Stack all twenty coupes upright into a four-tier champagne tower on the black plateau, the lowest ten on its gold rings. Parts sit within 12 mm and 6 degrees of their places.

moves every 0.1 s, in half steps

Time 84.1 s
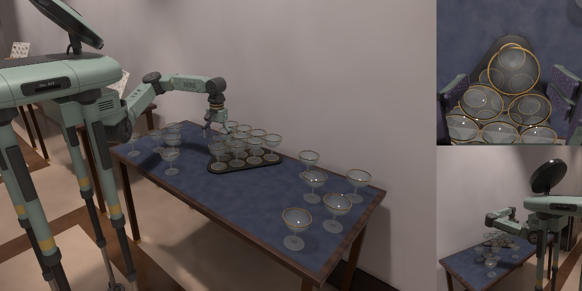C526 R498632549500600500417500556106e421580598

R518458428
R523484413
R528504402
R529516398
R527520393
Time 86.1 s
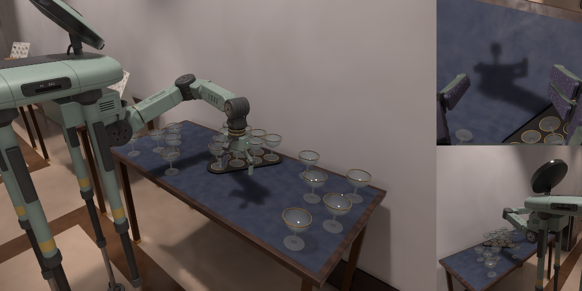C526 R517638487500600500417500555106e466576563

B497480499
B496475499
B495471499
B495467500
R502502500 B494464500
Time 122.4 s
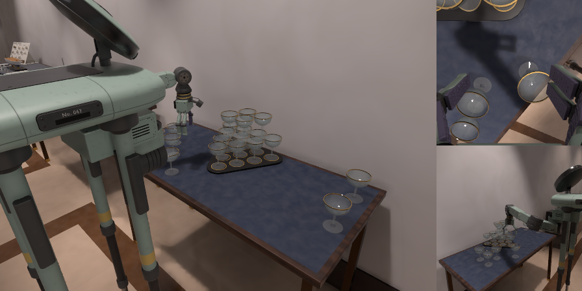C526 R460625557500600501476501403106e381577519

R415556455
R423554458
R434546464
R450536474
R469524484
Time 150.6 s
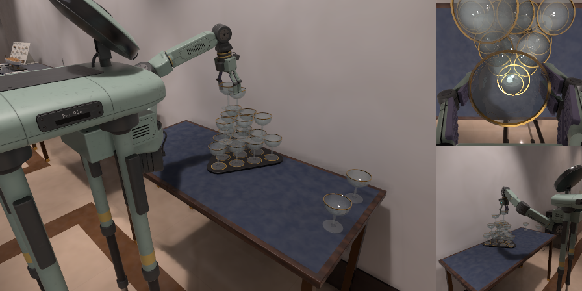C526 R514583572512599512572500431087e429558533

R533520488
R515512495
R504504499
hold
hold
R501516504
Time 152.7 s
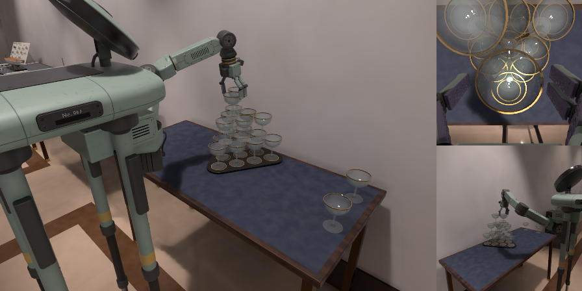C526 R517589573512598512572500430106e432560534

R517426475500502500500
R529434457500506500500
R538462440500508500500e535496499
R547490430500508500500e533512509
R552522423500508500500
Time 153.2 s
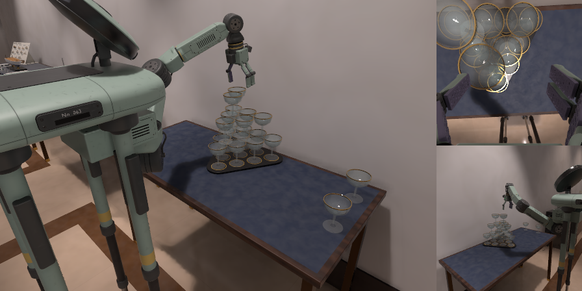C526 R526573560513598512568500426106e441556532

R553540419500510500500
R553546417500510500500
R556548415500510500500
R553546417498510500500e538516505
R554546413498512500500e552534514
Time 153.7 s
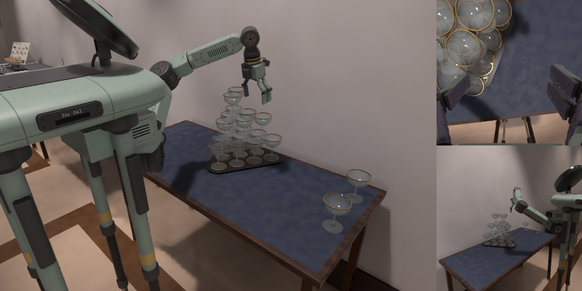C526 R541585537514598511561501421106e449558533

R556548415498512500500e557536511
R555548417498510500500e555522501
R553546417500510500500e555514492
R556546413500510500500
R556546415498510500500
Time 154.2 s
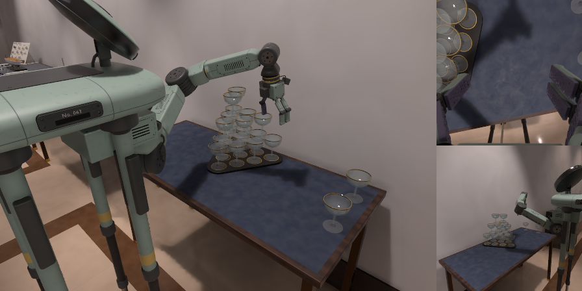C526 R556598514514599510553501415106e465564533

R556546415498510498500
R553546417500510498500
R553546417500510500500
R556548413498512500500
R555546417498512498500
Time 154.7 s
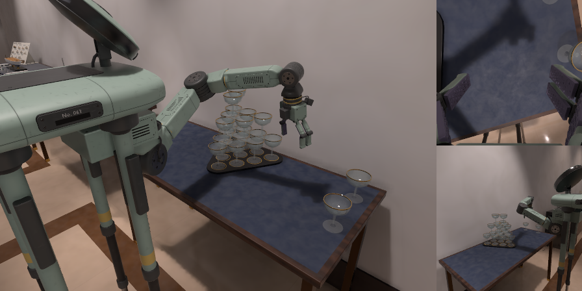C526 R572611490515599508544501410106e483568526

R553544419500510498500
R553546417500510498500
R556552415500510498500
R552554421498510500500
R551554420498510500500
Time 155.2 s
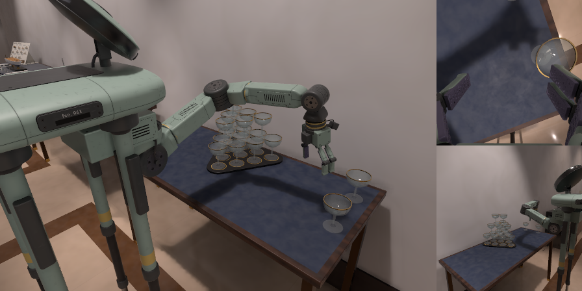C526 R587625468515599506535500406106e502574514

R551554420500510498500
R549550426500508498500
R541542437498508498500
R531534455
R522524472500504498500
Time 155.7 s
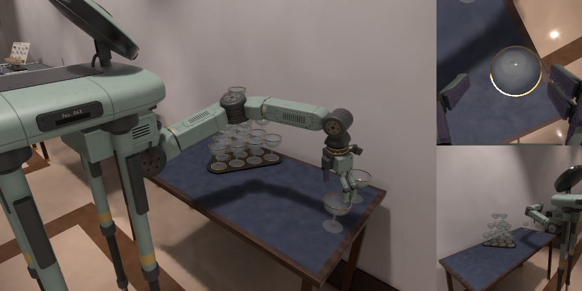C526 R599638449516599505528500404106e516581499

R511512488
R503502496
hold
hold
hold
hold
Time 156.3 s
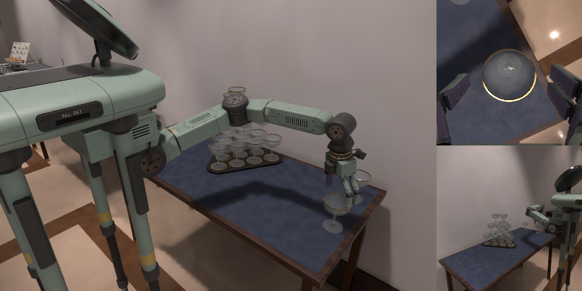C526 R600639448517598505527500404106e517582498

R500520500
R502540500
R502552500
R500552500
R500542500
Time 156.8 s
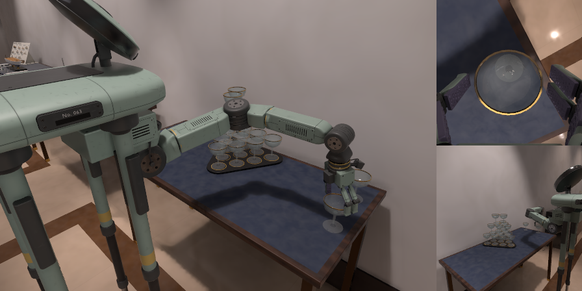C526 R600649448517598505527500404106e518587499

R500530502498500500473
R500516502
R500506500
R500502500
hold
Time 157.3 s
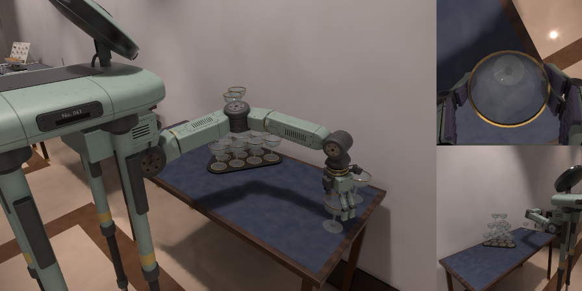C526 R600653448517598504527500404088e518589499

hold
R500498500
R500484500
R497466504
R493446515
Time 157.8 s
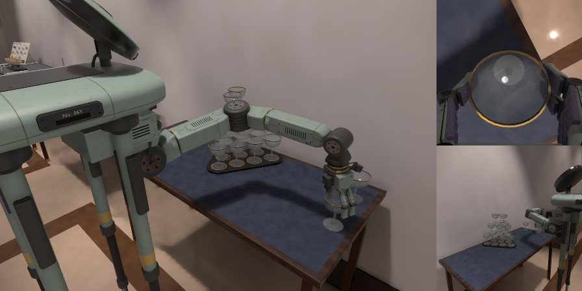C526 R600650448517598504527500404087e517587499

R486434532500502500500
R477436555500504500500
R469444571500506500500e459480553
R465446583500506502500
R465446585500506502500
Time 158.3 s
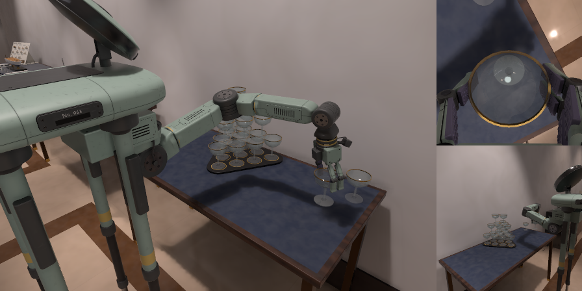C526 R593634464517598503523499403087e507580511

R463446584502508502500
R463448584502506500500
R463448584500506500500
R462446586500506500500
R463450584500506502500
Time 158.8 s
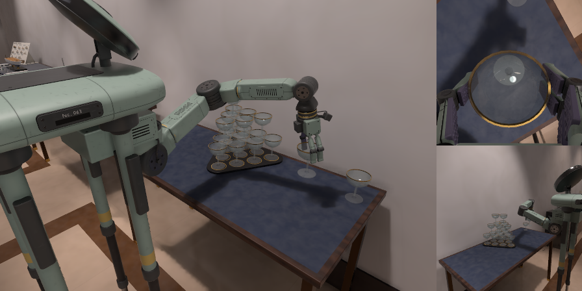C526 R583619487518598503517500401087e491574524

R462454586502506502500
R462454588500506500500
R464454589500506500500
R464456589500506502500
R462456586502508502500
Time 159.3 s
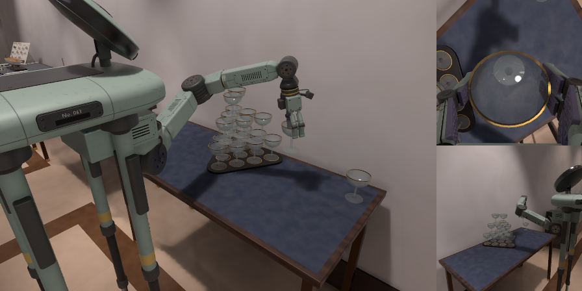C526 R572606511517598501511499401087e477571531

R462454588502508500500
R462454588500506500500
R462456588500506500500
R462456588502506500500
R460454588502506500500
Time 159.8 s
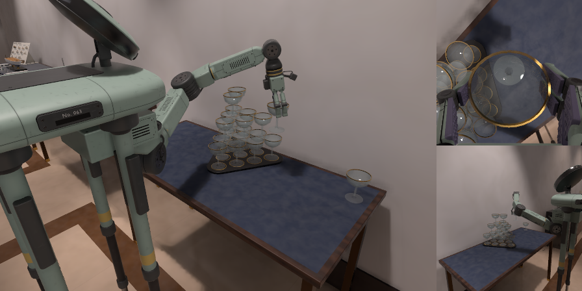C526 R561594535517598500504500400087e467568534

R460454588500506500500
R462458590500506500500
R461462592502506500500
R461472592502506500500
R461484592502506500500
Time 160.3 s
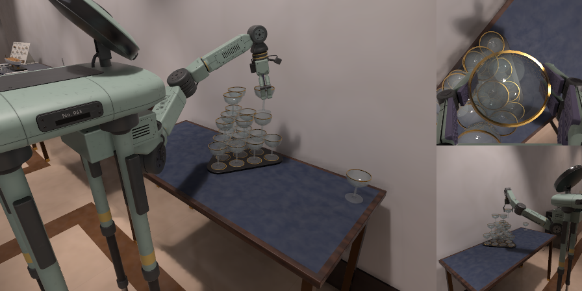C526 R551584558518598499498499400087e464565533

R462496586502506500500
R469504573502506500500
R477512555
R487518534502502500500
R495512515
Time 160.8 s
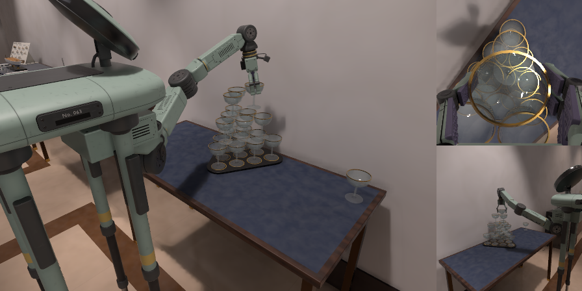C526 R542585578518598498493500400087e465567534

hold
hold
hold
R496516501
R489534502
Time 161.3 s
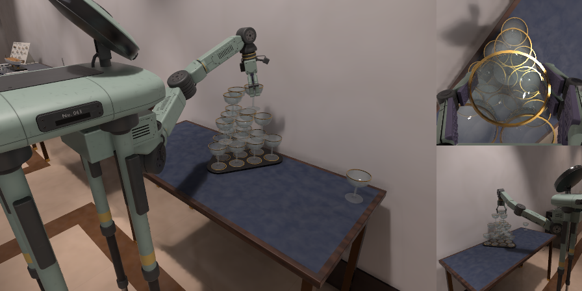C526 R542588578517598499492500400087e464567535

R489538502
R494530501
R498520500
R500514500500500500518
R500508500
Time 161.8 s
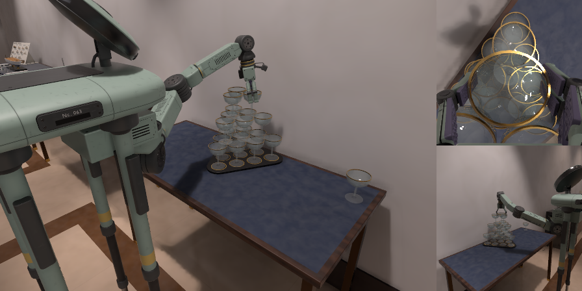C526 R540595579518598499492500400091e459572538

hold
hold
hold
hold
R500496500
R500482500
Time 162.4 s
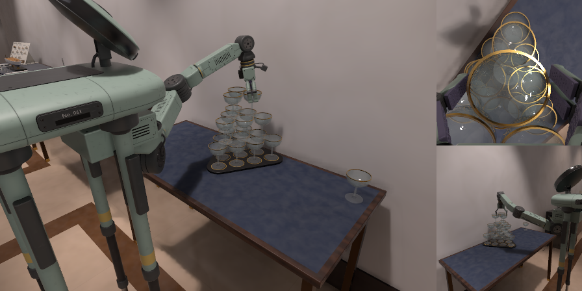C526 R540595579518598499492500400106e458572538

R500464500
R502440498
R505424495
R520422480500498498500
R535434466501496496500
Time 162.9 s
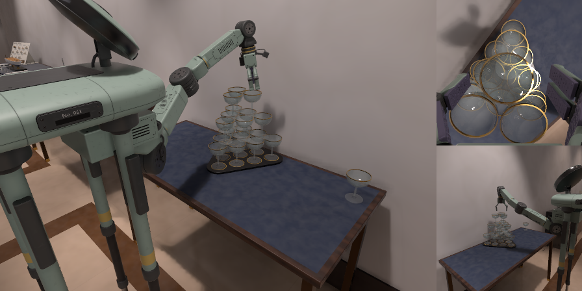C526 R542578577518598498493500400106e468563531

R550460453501494494500
R562484443500494492500
R567514438500494492500
R570536434500492492500
R570548434500492490500
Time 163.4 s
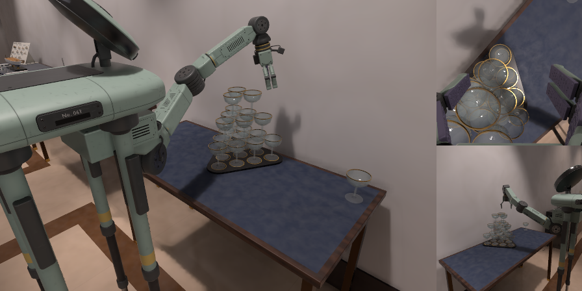C526 R559576561525597500499500400106e473562529

R571552432498492489500
R571554432498494489500
R570556434500494490500e516536511
R568554436500492490500
R570556434500494490500
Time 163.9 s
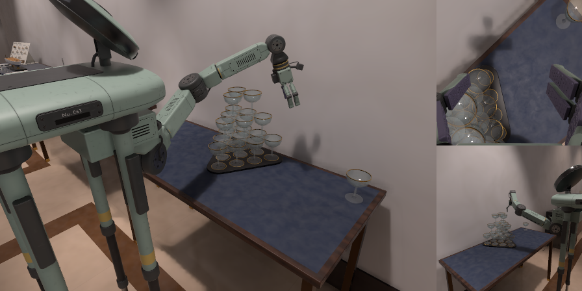C526 R578591543533594502507500400106e476571531

R570554434500494490500
R568554436500492490500
R568554436500494490500
R568554436500494490500
R568556434502494490500
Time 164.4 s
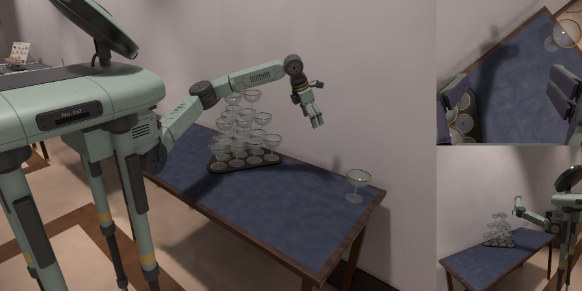C526 R596605527540591505512500401106e486577528

R568554436502494490500
R568554436502492490500
R570554436502492490500
R570554436502494490500
R570556436502494490500
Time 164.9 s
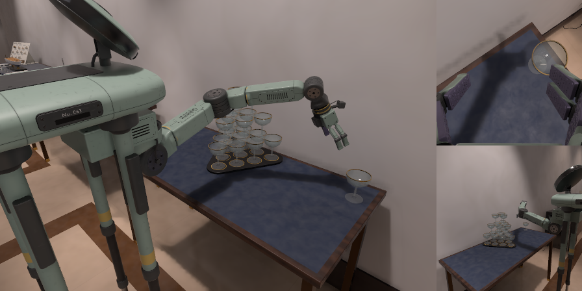C526 R617621508548587510520500402106e500583520

R570554436502492490500
R567552438502492490500
R563548441502494490500
R553542451502496490500
R538532465502496492500
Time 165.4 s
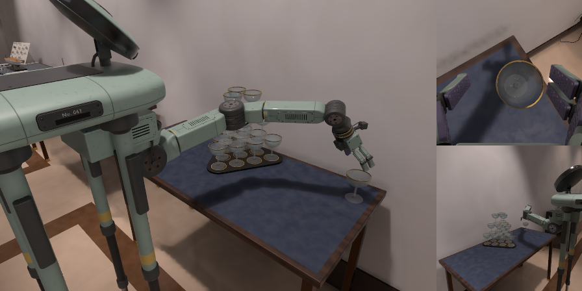C526 R634635491554583514526500403106e514590506

R527524477
R514512491502498498500
hold
hold
hold
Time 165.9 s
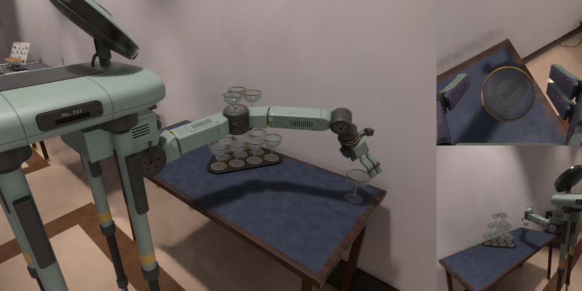C526 R638638488555582516527500404106e517592502

hold
R500520502
R500540502
R502554502
R502552500
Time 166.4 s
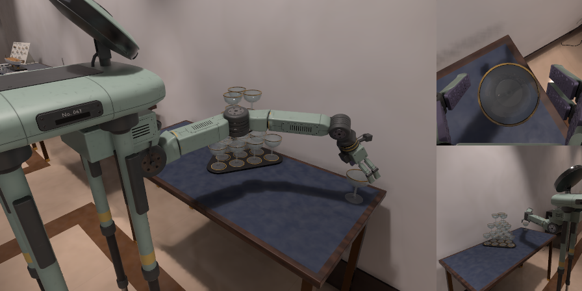C526 R638645488555582516527500404106e517596502

R500542500
R498530500500500500473
R498518500
hold
R500500500
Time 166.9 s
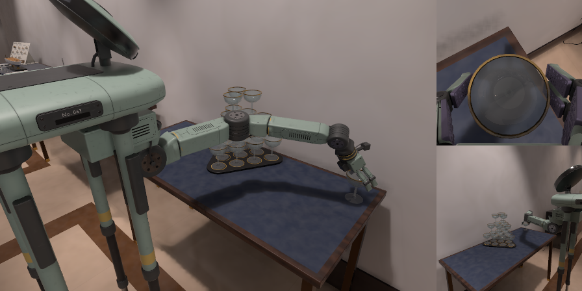C526 R638652488555582516527500404094e517599503

R500500500
hold
R500498500
R500482500
R500462502
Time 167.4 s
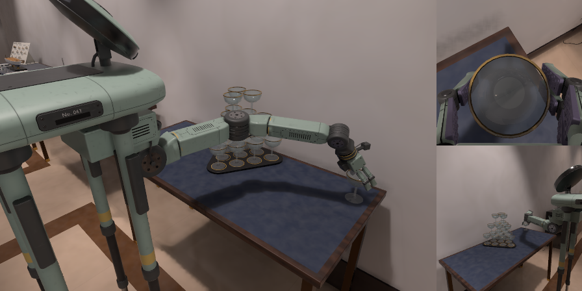C526 R638652488555582516527500404087e517598503

R490440510
R475428522
R458424538
R443426550
R438428557498500500500
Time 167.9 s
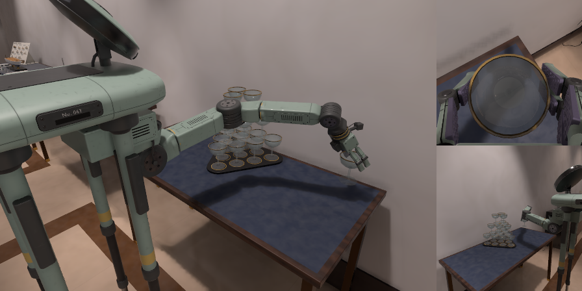C526 R629633496555582516527500404086e509588512

R438428557
R435428559
R436430555
R436428557
R435428559
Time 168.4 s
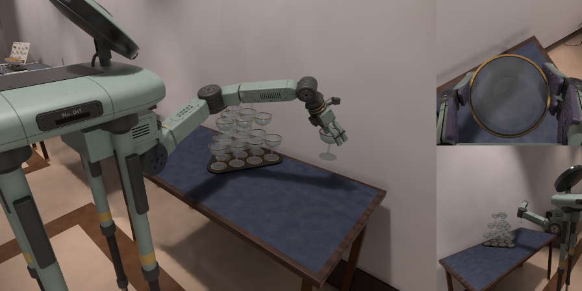C526 R612613511556581516527500404086e491579525

R438428557
R438428557
R435428559
R438430557
R438430557
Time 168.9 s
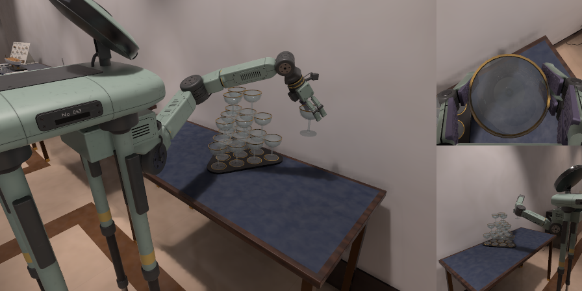C526 R594594527556582515527500404086e475571532

R435426559e458496516
R436426557e466506516
R437428559e465494509
R440430557e465480503
R435428559
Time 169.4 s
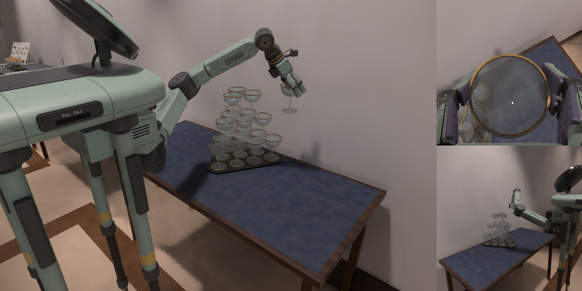C526 R577574542556582515527500404086e464568535

R435432559
R433434560
R433436558
R433438562
R432454564
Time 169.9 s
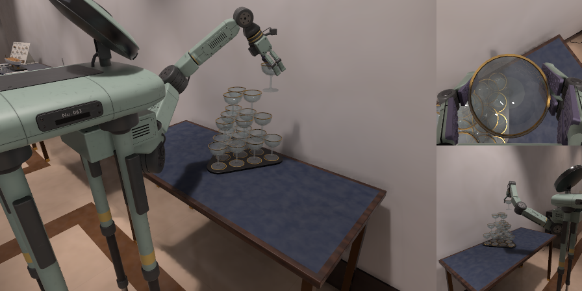C526 R560557557556582515527499404086e455562534

R428468567
R421484570
R418494571
R426504567
R438508557
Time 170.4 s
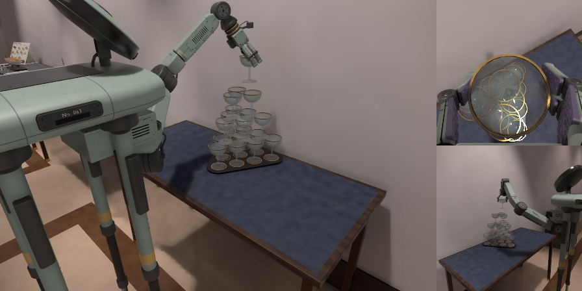C526 R537552577556582515527499404086e443562536

R455514540
R470518527
R485512511
hold
hold
